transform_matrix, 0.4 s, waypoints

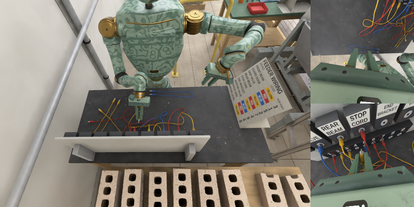R 512 -79 201, 71 -8 -70, -11 -99 1, 13. L 373 293 313, -1 -34 -94, -5 -94 34, 26. Base. Camera 874 69 969, -51 -7 -86, -1 100 -7
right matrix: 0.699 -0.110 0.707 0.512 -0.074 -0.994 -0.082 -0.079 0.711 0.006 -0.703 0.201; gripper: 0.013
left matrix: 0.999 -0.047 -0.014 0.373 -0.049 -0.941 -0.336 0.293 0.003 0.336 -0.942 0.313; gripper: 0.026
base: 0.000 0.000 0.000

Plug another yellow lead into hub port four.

right matrix: 0.699 -0.002 0.715 0.519 -0.001 -1.000 -0.002 -0.055 0.715 0.000 -0.699 0.123; gripper: 0.000
left matrix: 0.999 -0.047 -0.014 0.373 -0.049 -0.941 -0.336 0.293 0.002 0.336 -0.942 0.313
